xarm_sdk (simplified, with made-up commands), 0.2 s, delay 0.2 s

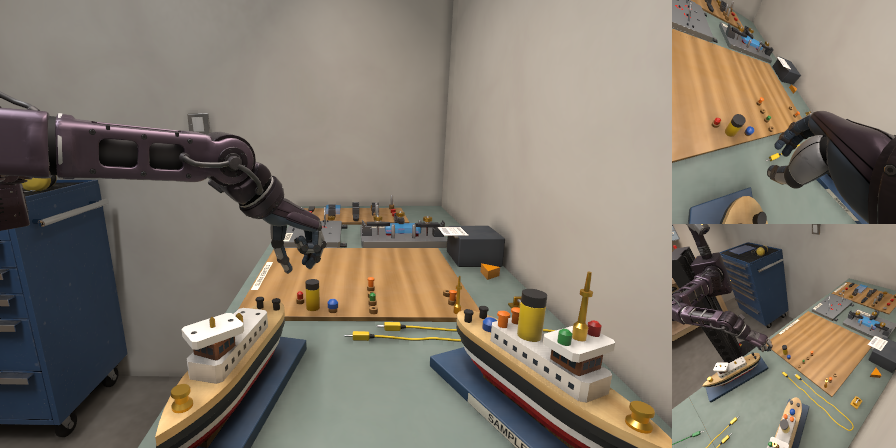R 306 -597 141, 7 1 -100, 93 -35 6, 20, tips 13 22 105, 20 56 105, 6 55 105, -8 34 55, -18 33 50. Base. Camera -120 -993 357, 77 58 -26, 60 -80 -1
arm.set_servo_cartesian([305.9, -596.7, 140.7, 176.6, -1.9, 69.5])
arm.set_gripper_position(216)
arm.move_thumb(13.0, 22.4, 104.7)
arm.move_index(20.4, 55.9, 105.2)
arm.move_middle(5.6, 55.0, 104.9)
arm.move_ring(-7.9, 33.5, 55.2)
arm.move_little(-17.5, 33.1, 49.6)
base.move(0.0, 0.0, 0.0)

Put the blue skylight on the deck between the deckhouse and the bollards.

arm.set_servo_cartesian([394.5, -586.1, 130.3, 176.9, -0.7, 77.3])
arm.set_gripper_position(218)
arm.move_thumb(12.8, 22.3, 104.7)
arm.move_index(20.6, 56.6, 104.7)
arm.move_middle(5.6, 55.2, 105.0)
arm.move_ring(-8.0, 33.8, 54.8)
arm.move_little(-17.3, 33.0, 49.6)
base.move(-0.1, 0.0, 0.0)
